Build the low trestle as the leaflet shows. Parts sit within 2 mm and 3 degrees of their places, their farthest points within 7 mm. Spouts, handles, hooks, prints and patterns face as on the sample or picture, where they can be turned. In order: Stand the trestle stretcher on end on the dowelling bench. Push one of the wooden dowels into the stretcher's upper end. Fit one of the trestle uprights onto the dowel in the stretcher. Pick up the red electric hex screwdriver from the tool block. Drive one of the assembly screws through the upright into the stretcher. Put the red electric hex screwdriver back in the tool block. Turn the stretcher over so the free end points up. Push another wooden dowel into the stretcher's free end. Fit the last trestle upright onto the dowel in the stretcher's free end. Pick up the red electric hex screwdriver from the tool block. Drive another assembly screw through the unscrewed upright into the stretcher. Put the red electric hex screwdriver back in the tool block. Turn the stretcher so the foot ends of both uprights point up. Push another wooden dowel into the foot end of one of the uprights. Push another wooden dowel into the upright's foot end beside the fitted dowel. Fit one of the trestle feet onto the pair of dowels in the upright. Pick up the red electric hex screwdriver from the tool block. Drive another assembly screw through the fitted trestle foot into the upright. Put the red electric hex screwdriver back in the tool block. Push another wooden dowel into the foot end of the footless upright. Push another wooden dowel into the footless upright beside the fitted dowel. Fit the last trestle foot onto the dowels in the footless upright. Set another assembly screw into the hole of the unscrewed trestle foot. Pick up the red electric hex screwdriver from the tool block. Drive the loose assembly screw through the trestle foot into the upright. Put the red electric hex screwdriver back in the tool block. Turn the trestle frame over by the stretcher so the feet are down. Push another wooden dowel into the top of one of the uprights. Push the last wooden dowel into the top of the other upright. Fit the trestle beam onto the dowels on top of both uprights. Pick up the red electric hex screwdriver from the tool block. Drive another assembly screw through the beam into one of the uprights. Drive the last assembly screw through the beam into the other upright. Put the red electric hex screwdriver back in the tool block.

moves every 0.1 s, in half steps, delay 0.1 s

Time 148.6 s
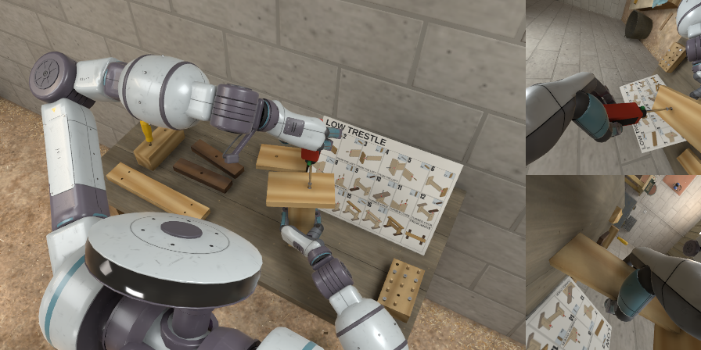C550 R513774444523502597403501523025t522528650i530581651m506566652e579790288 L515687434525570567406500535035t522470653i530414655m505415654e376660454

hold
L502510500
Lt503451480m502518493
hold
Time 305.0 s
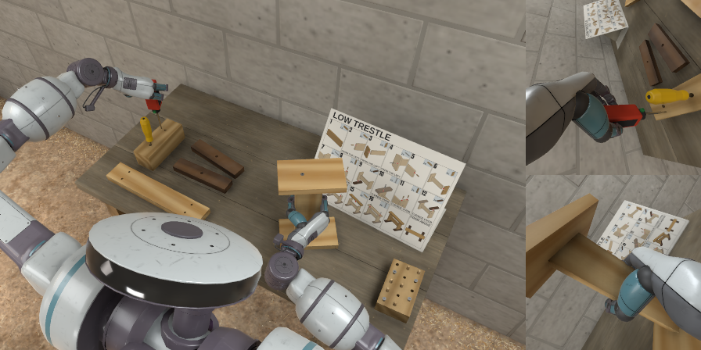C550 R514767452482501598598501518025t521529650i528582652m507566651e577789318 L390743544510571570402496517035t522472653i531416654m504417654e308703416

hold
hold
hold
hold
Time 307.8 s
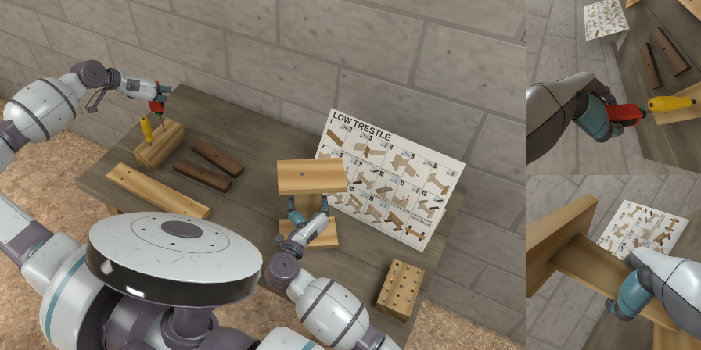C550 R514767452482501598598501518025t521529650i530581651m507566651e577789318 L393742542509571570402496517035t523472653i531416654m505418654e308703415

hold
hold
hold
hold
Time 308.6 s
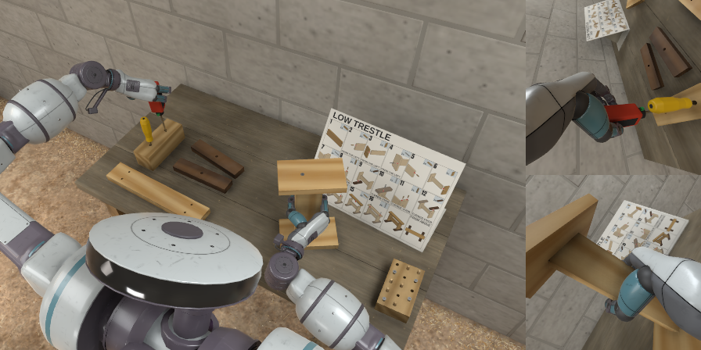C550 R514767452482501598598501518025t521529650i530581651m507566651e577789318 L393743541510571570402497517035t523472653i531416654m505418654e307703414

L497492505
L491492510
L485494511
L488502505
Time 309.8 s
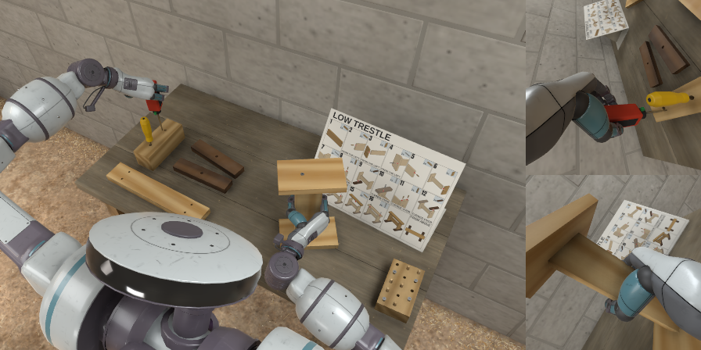C550 R514767452482501598598501518025t521529650i530581651m507566651e577789318 L391742543510571570402496517035t523472653i532416654m506418654e308703415

L510490502
L512492501
L510500500
L504506499
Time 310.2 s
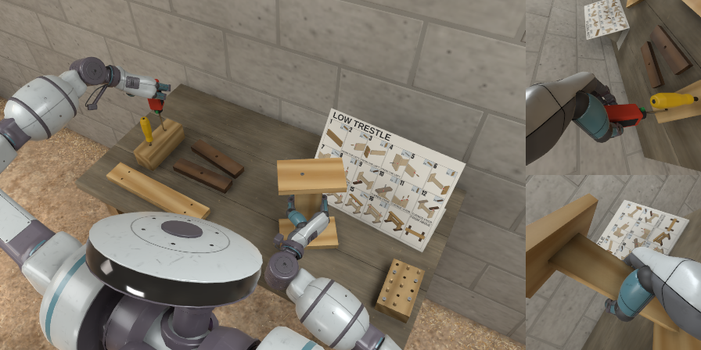C550 R514767452482501598598501518025t521529650i530581651m507566651e577789318 L393742544509571570402496517035t523472653i532416654m506418654e309703416

L502510499
L500510498
hold
L498502500
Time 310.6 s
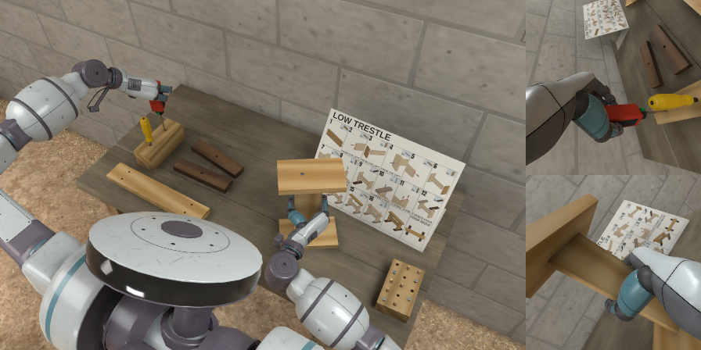C550 R514767452482501598598501518025t521529650i530581651m507566651e577789318 L393743543509571570402496517035t522472653i532416654m506417654e309703416

hold
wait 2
L500492500
L498482501
L492484508
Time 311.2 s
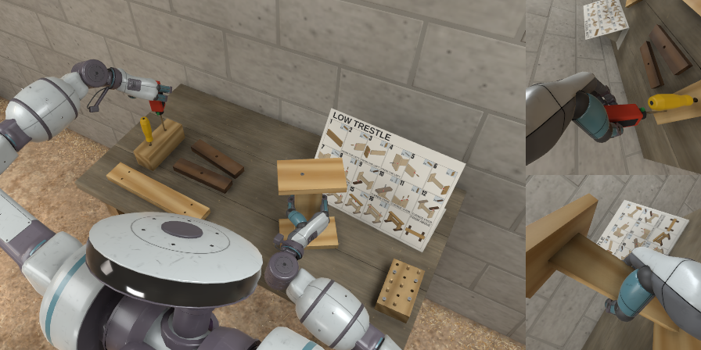C550 R514768452482501598598501518025t521529650i530581651m507566651e577789318 L393742544509571570402496517035t522472653i532416654m506417654e309703416

L485494511
L490504508
L498508501
L500506500
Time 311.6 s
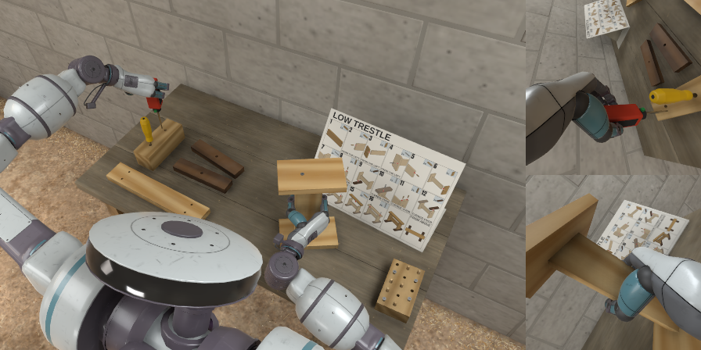C550 R514768452482501598598501518025t521529650i530581651m507566651e577789318 L391742545510571570402496517035t522472653i532416654m506417654e309703417

hold
hold
L502496499
L505492495
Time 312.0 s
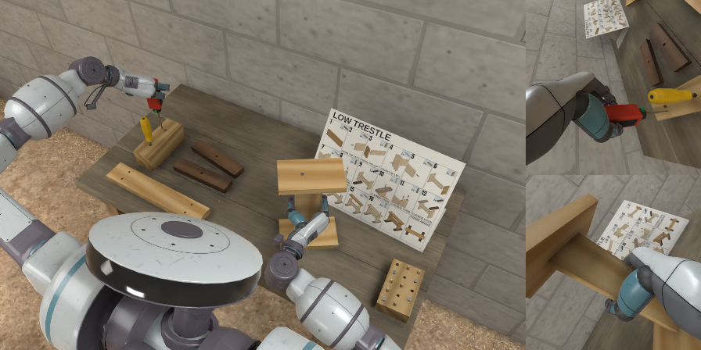C550 R514767452482501598598501518025t521529650i530581651m507566651e577789318 L391742545509571570402496517035t522472653i532416654m506417654e309703417

L510490492
L514492491
L512500493
L507506496
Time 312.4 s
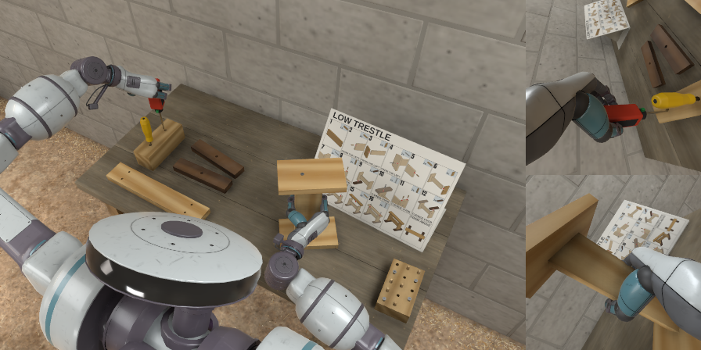C550 R514767452482501598598501518025t521529650i530581651m507566651e577789318 L394742544509571570402496517035t522472653i532416654m506417654e309703417

L503510497t507447478i497534486m501516493
L500510498
hold
Lt509448478i504532488
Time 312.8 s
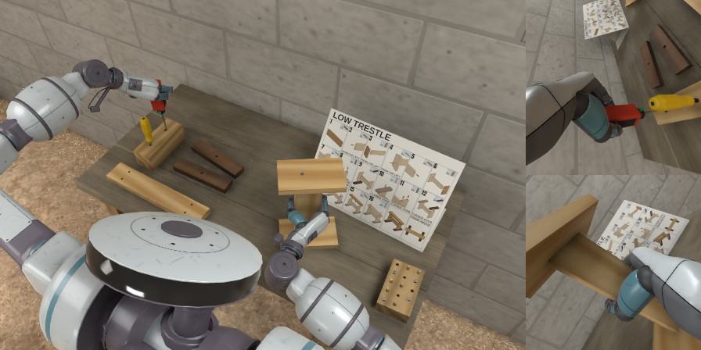C550 R514767452482501598598501518025t521529650i530581651m507566651e577789318 L394744543509571570402495517035t520472653i524416654m506418654e309703417

hold
hold
hold
hold
L498490500
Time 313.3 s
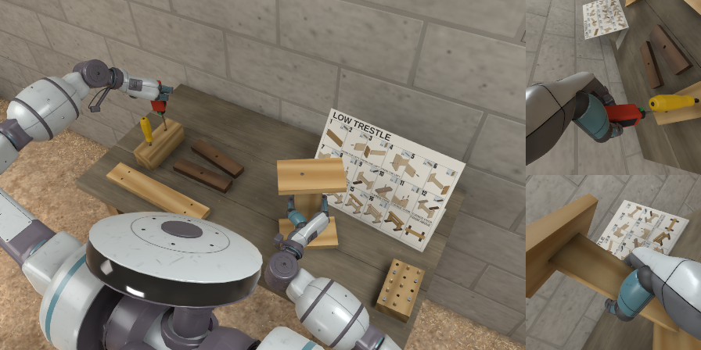C550 R514767452482501598598501518025t521529650i530581651m507566651e577789318 L394744543509571570402496517035t522472653i528416654m507418654e309703417

L498480501
L492484506
L487494509
L488504507
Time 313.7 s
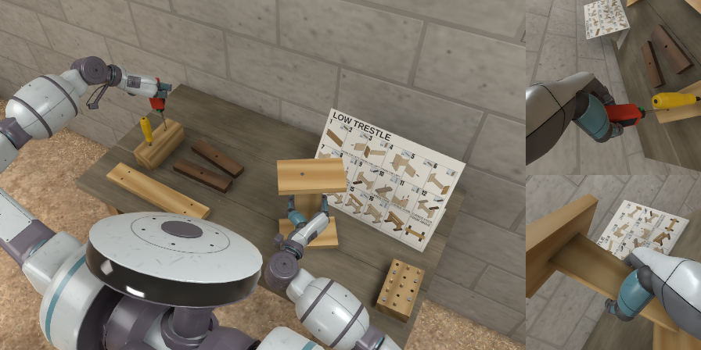C550 R514768452482501598598501518025t521529650i530581651m507566651e576789318 L392741545509571570402496517035t523472653i528416654m507418654e309703417

L495508503
L500506500
hold
L500500498
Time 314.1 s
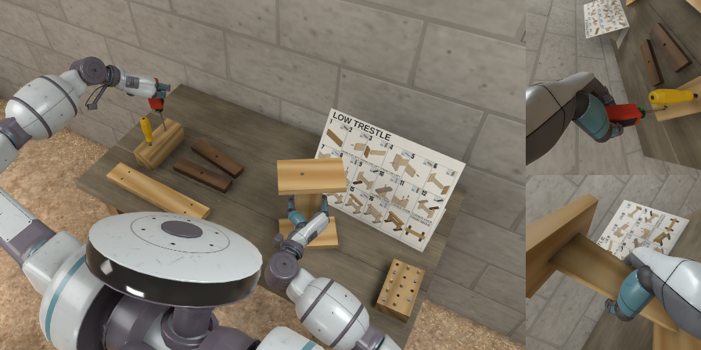C550 R514767452482501598598501518025t521529650i530581651m507566651e577789318 L392743545509571570402496517035t523472653i528416654m507418654e309703417

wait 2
L501496496
L499492494
L500492492
L501496488t506447478i501533487m500515494
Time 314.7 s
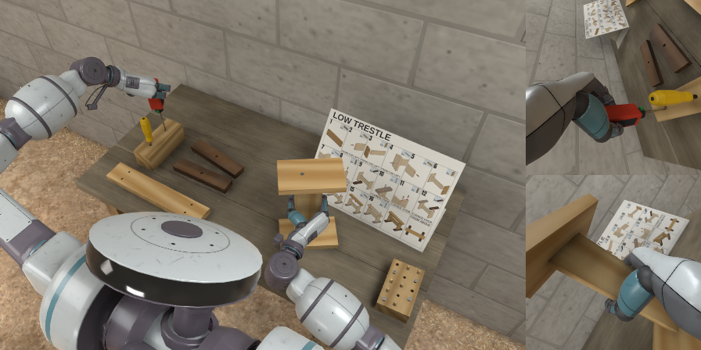C550 R514768452482501598598501518025t521529650i530581651m507566651e577789318 L392742544509571570402496517035t523472653i528416654m507418654e309703416

L500502492
L499506498
L500508500
L500508498
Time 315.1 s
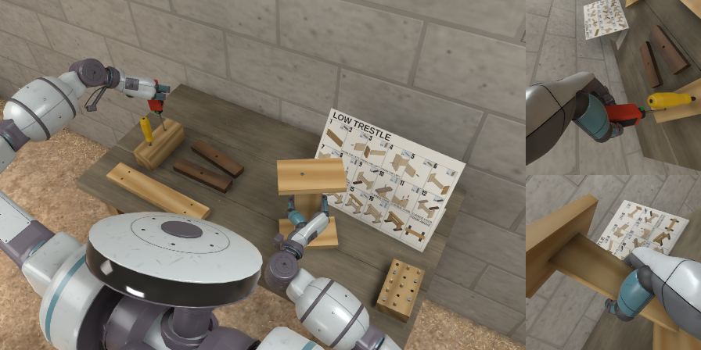C550 R514768452482501598598501518025t521529650i530581651m507566651e577789318 L392743543509571570402496517035t523472653i529416654m507418654e308703416

hold
hold
Rt505544485
hold
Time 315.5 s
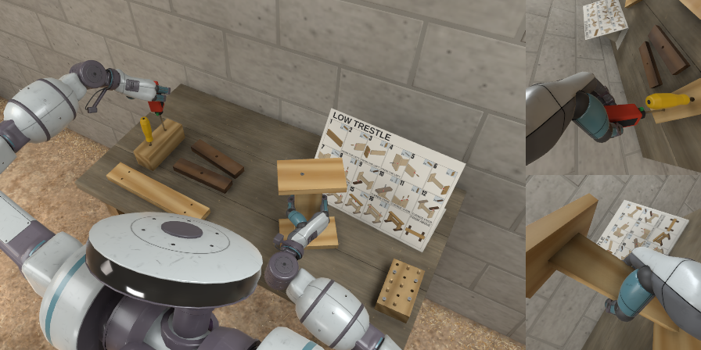C550 R514768452482501598598501518025t522529650i530581651m507566651e577789318 L392744543509571570402496517035t522472653i529416654m507418654e308703415

hold
L500490502
L497482503
L492484506
L486496509
L490504508
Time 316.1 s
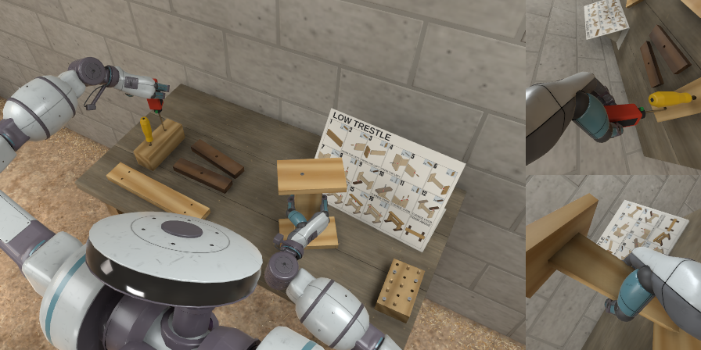C550 R514768452482501598598501518025t522529650i530581651m507566651e577789318 L391741544509571570402496517035t522472653i529416654m507418654e308703416

L495508503
L500506500
hold
hold
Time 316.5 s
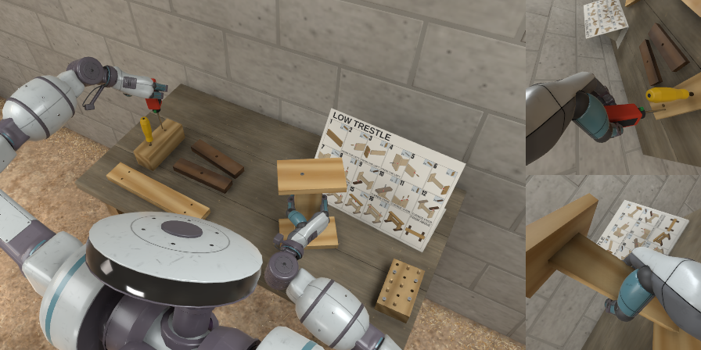C550 R514768452482501598598501518025t522529650i530581651m507566651e577789318 L390743545510571570402496517035t522472653i529416654m507418654e308703416

hold
L502496499
L505492495
L510490494
L513492491
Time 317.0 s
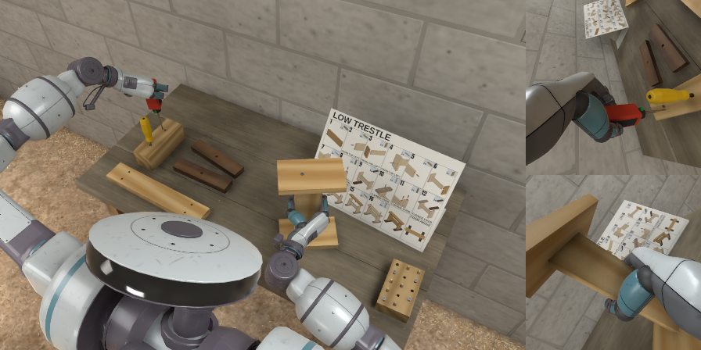C550 R514768452482501598598501518025t522529650i530581651m507566651e577789318 L391742544509571570402496517035t522472653i529416654m507418654e308703416

L512500493
L505506495
L502510499
L500510498
